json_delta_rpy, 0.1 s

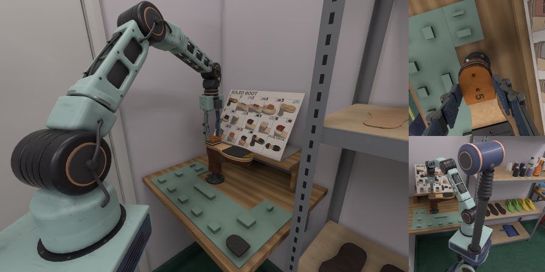R 579 -223 1016, 1 -1 -100, 70 -71 1, 55. Base. Camera -234 -275 1284, 94 11 -32, 10 -99 -4

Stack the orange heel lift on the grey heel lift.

{"arm": {"grip": 0.47}}
